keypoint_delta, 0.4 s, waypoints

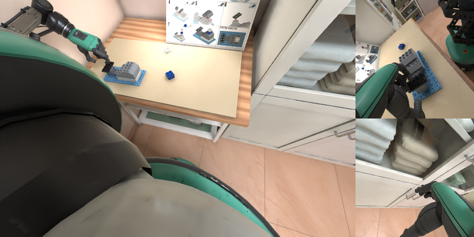R 563 350 119, 0 100 -1, 69 1 72, 96, tips 15 -12 123, 21 106 124, 4 106 125, -13 107 122, -28 104 102. L -383 392 487, 2 100 0, -97 2 23, 30, tips 16 -17 107, 15 -80 112, 6 -43 74, -10 -40 66, -21 -39 59. Base. Camera 465, -7 90 44, 100 8 0

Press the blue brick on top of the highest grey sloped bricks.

R501500500499500500499500500t500500500 L502484499500499497492501499t500501500i501503496m500500500r500500500l500500499 B500500500
